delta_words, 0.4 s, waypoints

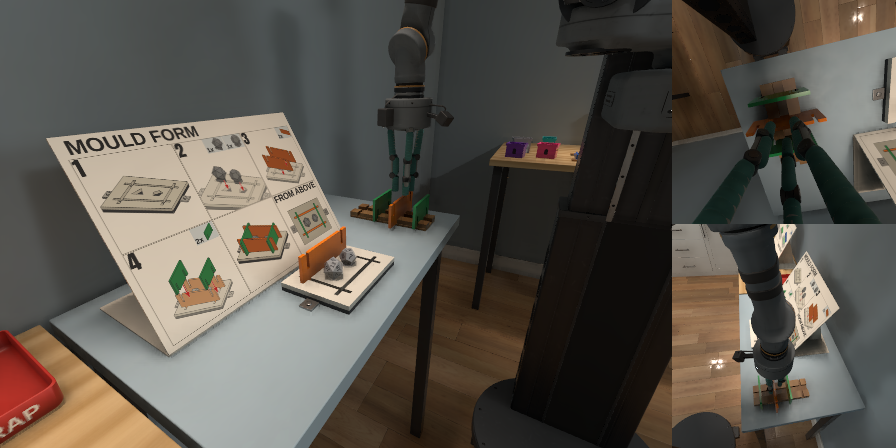R 156 219 744, 0 100 0, -3 0 -100, 27. Camera 307, -1 39 92, 100 3 0

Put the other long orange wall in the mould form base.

R left 1 down 31 near 1 tipaway 0
